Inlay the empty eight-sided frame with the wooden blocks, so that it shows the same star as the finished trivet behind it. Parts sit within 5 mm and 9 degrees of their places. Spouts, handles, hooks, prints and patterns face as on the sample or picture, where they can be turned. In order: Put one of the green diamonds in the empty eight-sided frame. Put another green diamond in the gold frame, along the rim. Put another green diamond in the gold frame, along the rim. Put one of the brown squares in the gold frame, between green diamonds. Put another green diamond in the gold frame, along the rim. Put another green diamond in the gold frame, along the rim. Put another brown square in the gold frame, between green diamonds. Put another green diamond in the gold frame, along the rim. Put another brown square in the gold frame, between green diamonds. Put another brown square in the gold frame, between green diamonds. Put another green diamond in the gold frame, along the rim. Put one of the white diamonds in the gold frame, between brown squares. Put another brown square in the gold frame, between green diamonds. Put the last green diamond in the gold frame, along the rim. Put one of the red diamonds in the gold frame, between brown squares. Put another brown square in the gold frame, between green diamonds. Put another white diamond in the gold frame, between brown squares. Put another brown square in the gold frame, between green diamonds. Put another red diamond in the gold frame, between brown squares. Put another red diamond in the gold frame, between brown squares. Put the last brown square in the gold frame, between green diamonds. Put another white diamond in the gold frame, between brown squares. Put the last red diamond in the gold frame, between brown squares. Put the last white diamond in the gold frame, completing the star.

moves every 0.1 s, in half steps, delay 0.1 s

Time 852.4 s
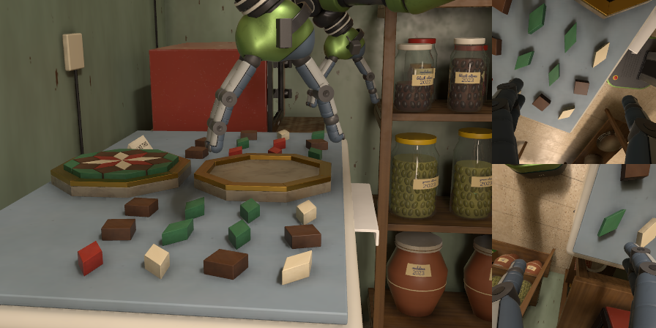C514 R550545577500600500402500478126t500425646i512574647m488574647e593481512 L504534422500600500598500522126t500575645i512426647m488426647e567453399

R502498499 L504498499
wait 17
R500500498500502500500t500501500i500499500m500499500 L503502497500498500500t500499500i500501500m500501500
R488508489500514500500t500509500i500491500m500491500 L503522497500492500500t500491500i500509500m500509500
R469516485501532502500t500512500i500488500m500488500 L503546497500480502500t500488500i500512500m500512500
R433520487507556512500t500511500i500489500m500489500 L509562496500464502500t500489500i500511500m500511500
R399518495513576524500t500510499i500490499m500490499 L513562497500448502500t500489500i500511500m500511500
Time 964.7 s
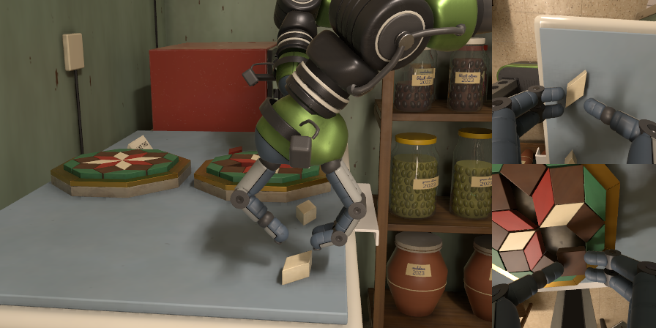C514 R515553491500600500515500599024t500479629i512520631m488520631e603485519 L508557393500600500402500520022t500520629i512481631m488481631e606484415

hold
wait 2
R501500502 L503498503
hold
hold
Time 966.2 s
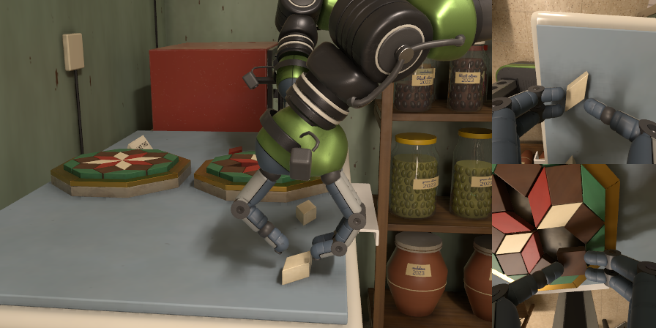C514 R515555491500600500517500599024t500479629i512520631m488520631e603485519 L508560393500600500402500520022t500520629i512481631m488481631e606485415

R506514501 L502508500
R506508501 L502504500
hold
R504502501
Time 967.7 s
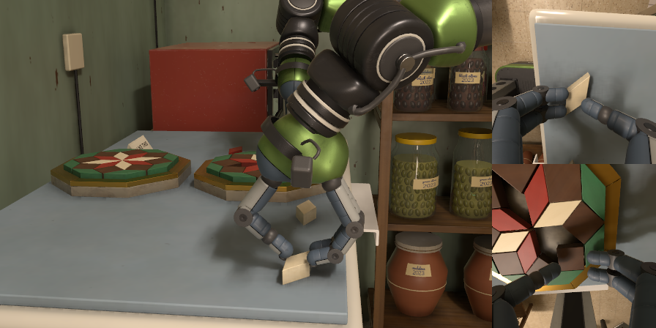C514 R516555492500600500514500599032t500475629i512524631m488524631e603485519 L508562393499600500402499520015t500517629i512485631m488485630e605485415

R477486538500470500500i500500499m500500499 L501472504500504500500i500504498
R474492543500468500500 L501452515500508500500
R473496547500468500500 L497436538500516500500
R473498547502468499500 L492436568500524500500
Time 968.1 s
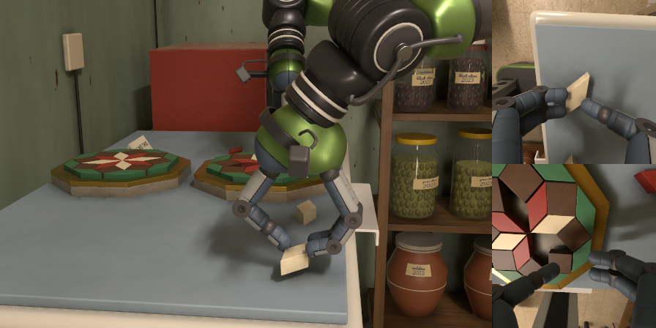C514 R512552497500600500498500600033t500475629i512525630m488525631e597485519 L508558394500600500402500522014t500517629i512485630m488485630e606484415

R471498547502470499500 L487452602500530498500
R471498547500470500500 L483474625500532498500
R471500547500470500500 L482492640500532500500
R471500547500468500500 L481498643502530500500
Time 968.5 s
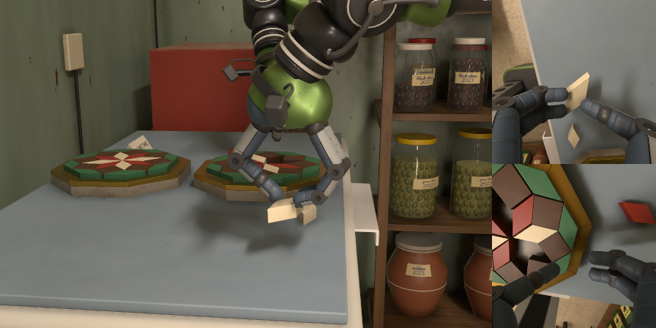C514 R507552505500600500480500598033t500475629i512525630m488525630e589483520 L506550409500600500407500536014t500517629i512485630m488485630e607484412

R471498547500468500500 L483500646502530500500
R473498547500468500500 L483498646502530500500
R473498545500468500500 L482498648502532500500
R473498545500468500500 L483500646502532500500
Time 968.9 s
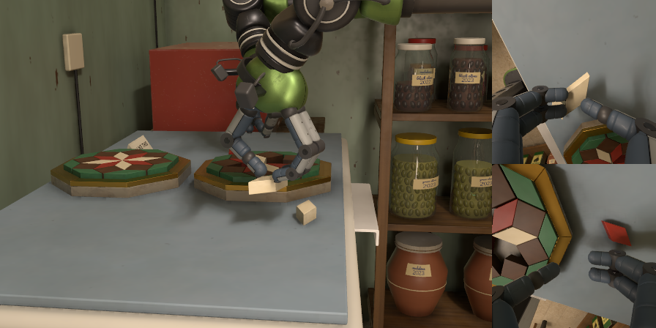C514 R502552513500600500462500593033t500475629i512525630m488525630e580480522 L502550433500600499415501552014t500517629i512485630m488485630e602485409

R471498545502468500500 L481500645502532500500
R471500547502470500500 L481500645502532500500
R471506545502470500500 L482502642502532499500
R474514543500470498500 L483508634502530499500
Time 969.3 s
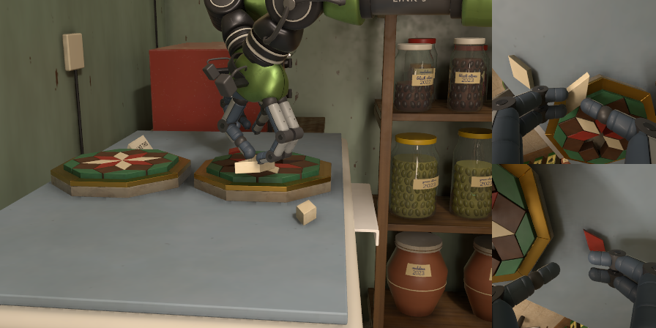C514 R496552521500600500446500584033t500475629i512525630m488525630e571477525 L499550457500600499426501567014t500517629i512485630m488485630e591485411

R480524534500472498500 L487512610502528499500
R485528527500476500500 L491516584502524500500
R492520515500484500500 L495510550
R499510506
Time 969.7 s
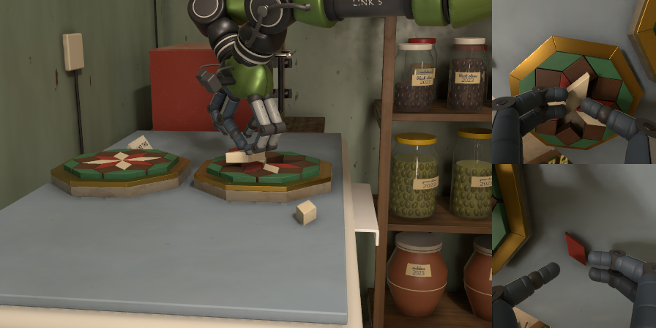C514 R492556527501600500433500574033t500475629i512525630m488525630e561471527 L496552477501600499438501579014t500517629i512485630m488485630e580484419

L503500507502502500500
hold
Lt500495497i500503499m500505498
hold
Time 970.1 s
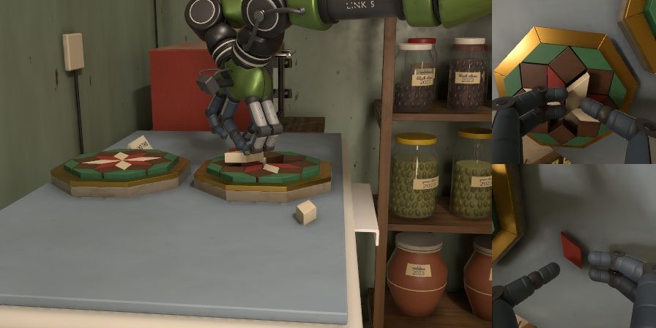C514 R492557528501600500430500571033t500475629i512525630m488525630e559470528 L496553480501600500441500581014t500517629i512485630m488485630e578484420

hold
L500498498
L501498496
L501498496
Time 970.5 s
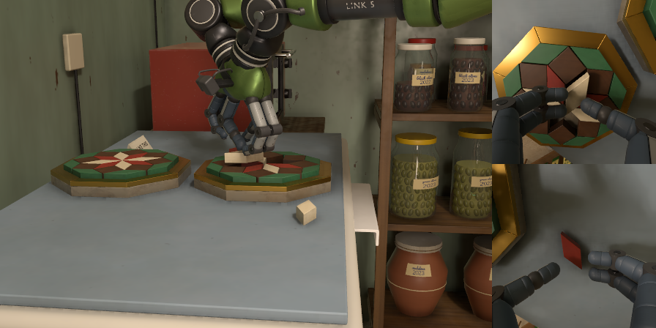C514 R492557528501600500430500572033t500475629i512525630m488525630e559470528 L496553480501600500441500581014t500516629i512485631m488485630e578484420

hold
hold
hold
R502502499t500505500i500495500m500495500 L502500500
R502508499500498502500 L502502500500502502500
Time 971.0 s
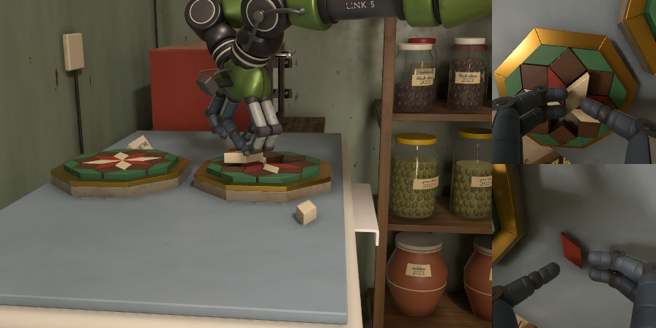C514 R492557528501600500430500572033t500475629i512525630m488525630e559470528 L496553480501600500441500581014t500516629i512485631m488485630e578484420

R502514499t500504500 L504506499
R501516496t500502499i500499500 L502512499
R500516498t500500501m500500501 L502516499
R500514498t500500501i500499500m500499500 L500518498
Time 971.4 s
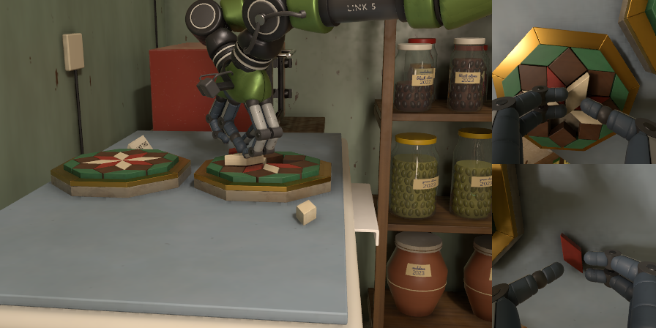C514 R492560528500600500430500571024t500480629i512520630m488520630e558469528 L496554480500600500442500581014t500516629i512485631m488485630e578484420

R502512499 L498516500
R502508499 L496512499
R502504499 L496508499
Rt500500499
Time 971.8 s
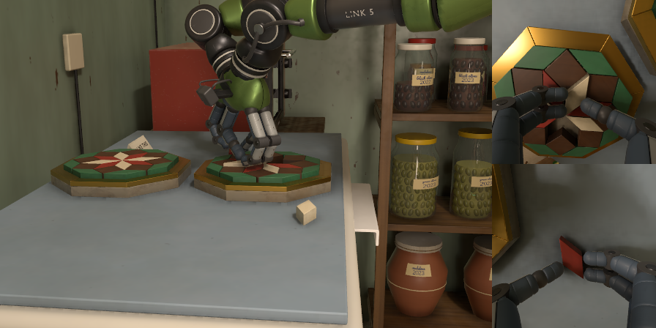C514 R492562528500600500430500571023t500479630i512519630m488519631e556468528 L495557480500600500442500581014t500516629i512485631m488485630e577484420

hold
hold
hold
hold
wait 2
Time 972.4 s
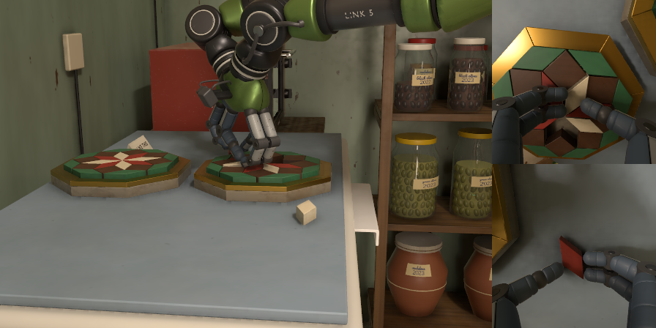C514 R492562528500600500430500571023t500479629i512519630m488519631e556468528 L495557480500600500442500581014t500516629i512484631m488485630e577484420

Rt500505500i500496500m500495500 L500498498t500498499i500502500m500503499
L500496498t500499500i500501500m500501500
Ri500496500m500495500 L500494498t500502500i500498500m500498500
Rt500499500i500496500m500499500 L501488496t500503500i500497500m500497500
R503498497t500501500i500499500 L504480491500498500500
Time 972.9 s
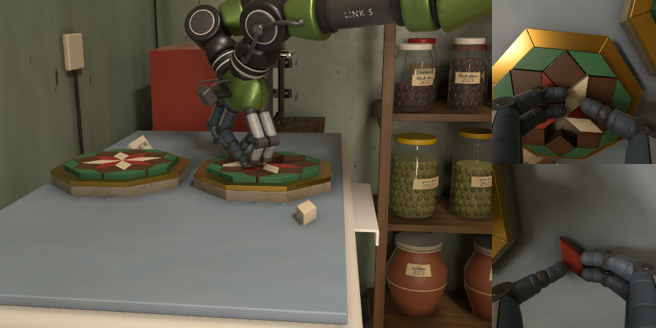C514 R491562528500600500430500571016t500483629i512516630m488516631e556468528 L495557480500600500442500581016t500517629i512484631m488484631e577484420

Rt500502499i500499499m500498499 L510472484500494500500i500497500m500497500
R503496497t500505497i500498498m500497498 L518472467500490500500t500502501
R502490499t500503499i500498499 L524476450500486500500
R503472495502502500500t500504498 L530486431500484500500
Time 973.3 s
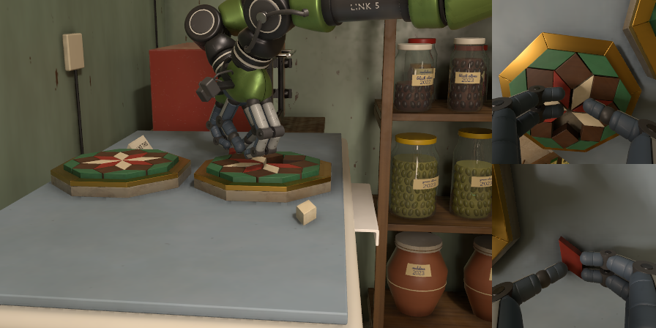C514 R491562528500600500429500571015t500484629i512516630m488516631e556468528 L496553477500600500439500579022t500520629i512481631m488481631e580484419

R507450489502504500500i500497499m500496498 L535492422500484500500
R515438469500506500500t500505498 L537498418500484500500
R527434447500508500500 L536498416500484500500
R536454422500510500500 L536500416500484500500
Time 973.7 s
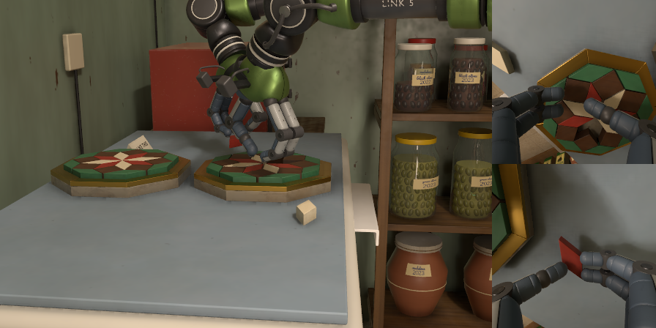C514 R492554525500600500431500573015t500484629i512516630m488515630e561472527 L502552464500600500432500573023t500520630i512480631m488481631e589485412

R545474404500510500500 L536500416498484500500
R547492394500510500500 L538500416498484500500
R548498390500510500500 L535500418498484500500
R547504394500510500500 L535506420500484500500
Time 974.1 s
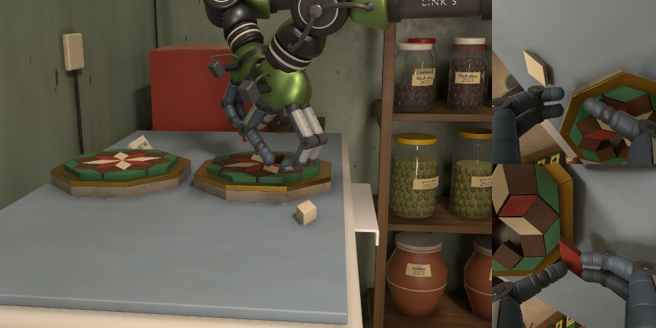C514 R499550509500600501435499576015t500484629i512516630m488515630e572478521 L508552450500600500425500566023t500520630i512480631m488481631e600485408

R546510400498510500500 L534516426500484500500
R538516416498510500500 L529526437500486500500
R529518435498508500500 L523530452498488500500
R517512461 L513522470
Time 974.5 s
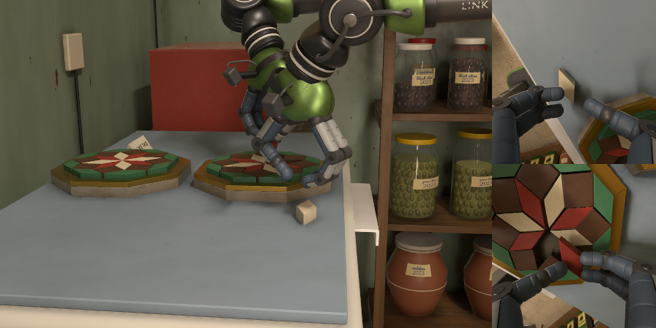C514 R506552493500600501440499580015t500484629i512516630m488515630e580480517 L513554438500600501419500559023t500520630i512480631m488481631e609484406

hold
R505502497
hold
hold
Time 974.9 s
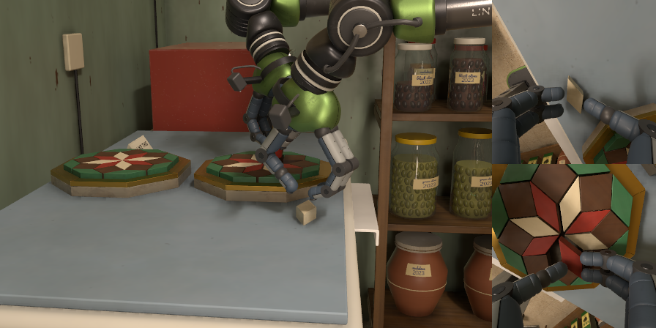C514 R508553489500600501441500581015t500484629i512516630m488515630e581481515 L514557435500600500418500557023t500520630i512480631m488481631e611484407

R502498500
Rt500506497i500496499
hold
L503498503
hold
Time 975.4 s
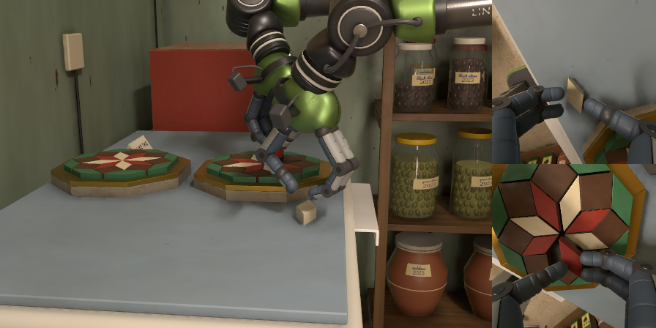C514 R508553489500600500441500581015t500484629i512516631m488516630e581481516 L514557435500600500418501557023t500520630i512480631m488481631e611484407

hold
hold
hold
R502500500500500502500 L502504500
R504502501 L502510500502498500500
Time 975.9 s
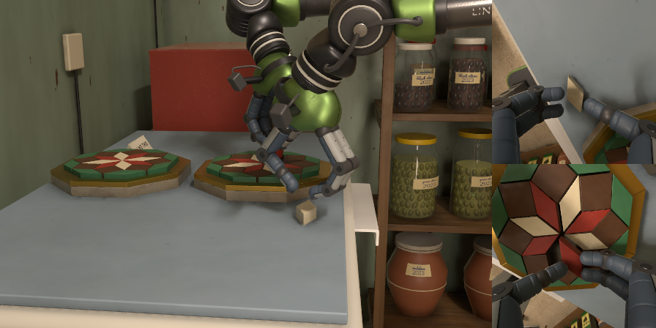C514 R508553489500600500441500581015t500484629i512516631m488516630e581481515 L514557435500600500418501557023t500520630i512480631m488481631e611484406

R504506501 L502516500
R502510500 L502518500501498502500
R502514500 L502518500
R502516500 L502518500
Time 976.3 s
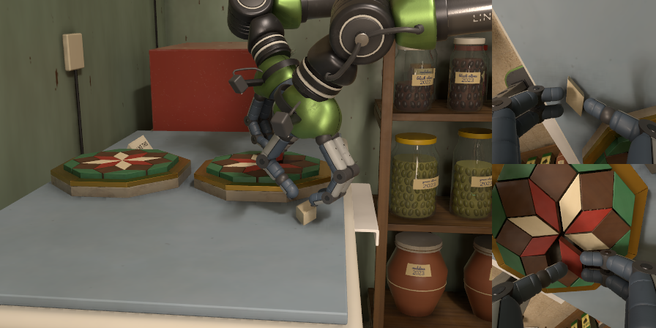C514 R508554489500600500441500581015t500484629i512516631m488516630e582481516 L514559435500600501418500557023t500520630i512480631m488481631e611484407

R501516502 L502514500
R501514506 L500510500
hold
hold
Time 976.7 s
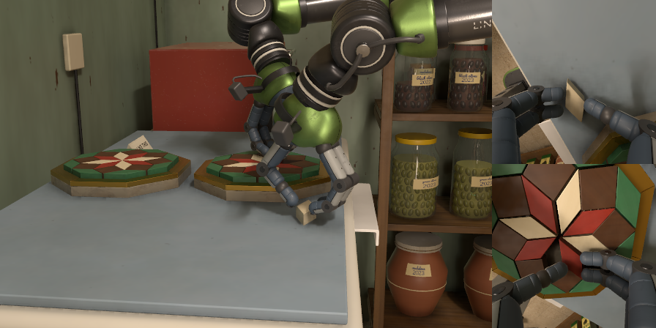C514 R508557490500600500441500581015t500484629i512516631m488516630e581481516 L514562435500600501418499557023t500520630i512480631m488481631e610484407

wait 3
R504500501
hold
hold
Rt500503498i500498499m500498499 Lt500495500i500506500m500505500
R503498503t500499500i500499500m500499500
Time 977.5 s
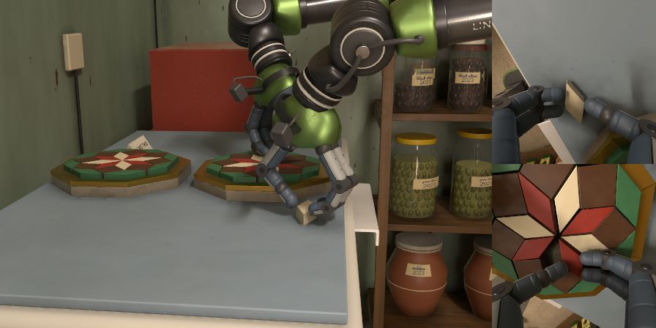C514 R508557490500600500441500581015t500484629i512516631m488516631e581481516 L514562435499600501417499556023t500520630i512480631m488481631e610484407

R502494500t500498500i500502500m500502500 Lt500495500m500505500
R501488502t500497500i500503500m500503500 Lt500499500i500501499m500501500
R501474504500504500500t500497500i500504500m500504500 Lt500498499i500502499m500501499
R504460511500508500500t500497500 Lt500497498i500503498m500502498
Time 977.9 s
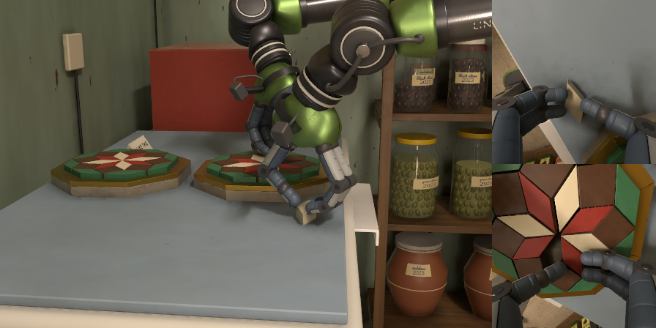C514 R508557490499600500441500581018t500482629i512517631m488517631e581481516 L514562435499600501417499556014t500516630i512485631m488484631e610484407

R505432524500514500500 L502498500m500503498
R506416538500516500500 L504492501t500495498i500505498m500505498
R509430551500518500500 L503472505500506500500t500495497
R508460561500520500500 L502452509500514500500
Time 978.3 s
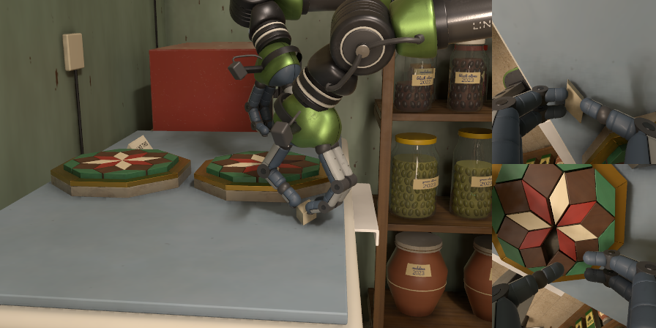C514 R508547494500600500446500584023t500480629i512519631m488519631e585482517 L514562435500600501417499556014t500516629i512485631m488484630e610484407

R509486566500520500500 L499438522500526500500t500494497
R507496567500520500500 L495436538498536500500
R507498567500520500500 L493454556498544500500
R507500567500520500500 L492474570500548500500
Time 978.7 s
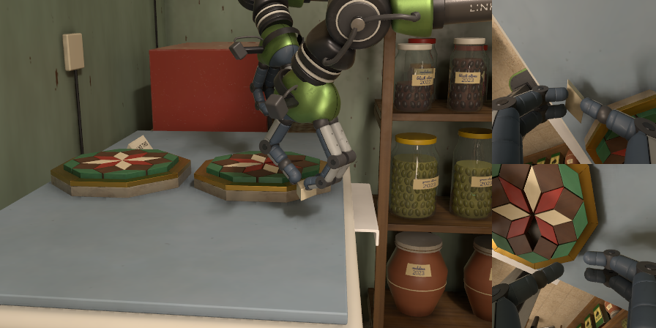C514 R510542504499600500456500590023t500479629i512519631m488519631e589483520 L514553438500600500425499566014t500516629i512485631m488484631e610484406

R509500568500520500500 L495492577500548500500
R509500568502520500500 L494496581500548500500
R509498568502522500500 L496500581500548498500
R507498567502522500500 L494498581500548498500
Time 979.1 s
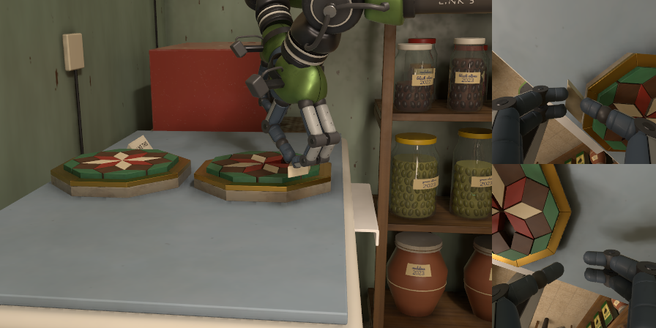C514 R511542516500600500467500595023t500479629i512519631m488519631e591484522 L512550451500600500446500584014t500516629i512485631m488484631e603485407

R507498567500520500500 L494498581500548498500
R507500567500520500500 L492498578502546500500
R509500568500520500500 L492500578502546500500
R509498568500520500500 L494500579502546500500
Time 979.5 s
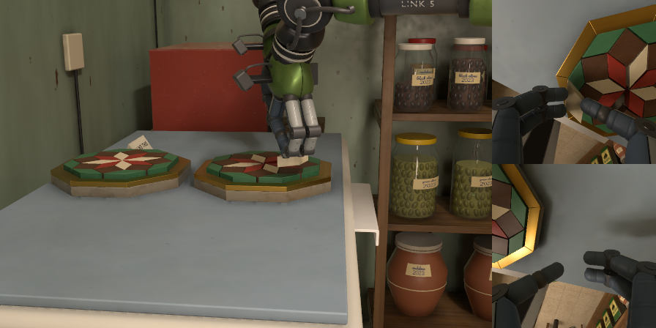C514 R511542527499600500479500598023t500479629i512519631m488519631e592484524 L511550464500600499472501596014t500516629i512485631m488484631e593485410

R510498564500520498500 L495502577500548498500
R509498560502520499500 L495506573500548498500
R507498551502518500500 L494512560500542498500
R506498538502516500500 L497516547502536500500
